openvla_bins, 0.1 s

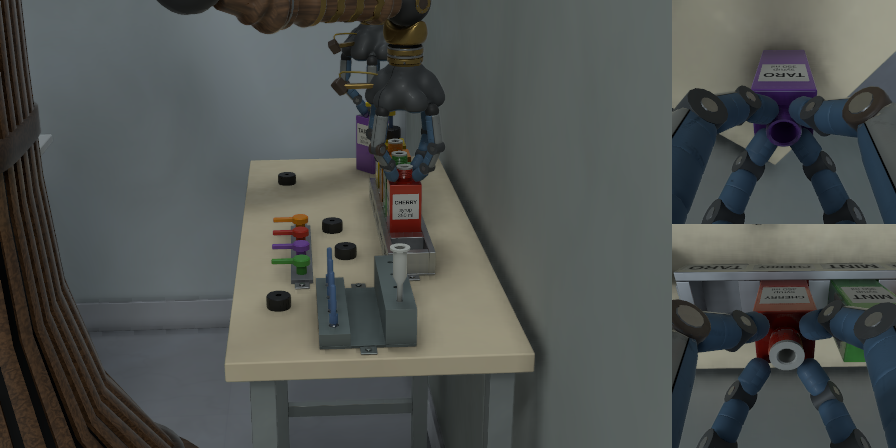R 116 -97 1767, 1 94 35, 68 -27 68, 41, tips 0 -30 178, 30 0 179, 0 30 179, -30 0 179. L 81 -252 2225, 1 94 34, -100 -1 8, 20, tips 0 19 178, 20 0 178, 0 -20 178, -20 0 178. Base. Camera 656, -1 -94 -34

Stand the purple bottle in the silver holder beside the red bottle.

128 123 126 128 128 128 53 128 128 128 128 128 128 128 128 128 128 128 128 128 122 126 128 128 128 7 128 128 128 128 128 128 128 128 128 128 128 128 128 128 128
